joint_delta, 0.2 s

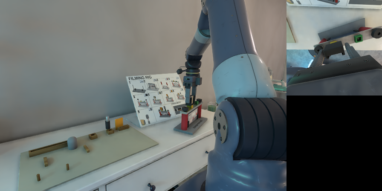R joints 41 39 71 1 70 -58, 449 -332 1072, 1 1 -100, 28 -96 -1, 70. Torso joints 585. Base. Camera -45 331 1263, 79 -58 -21, -59 -80 -1

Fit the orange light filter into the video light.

R499485481500534504500
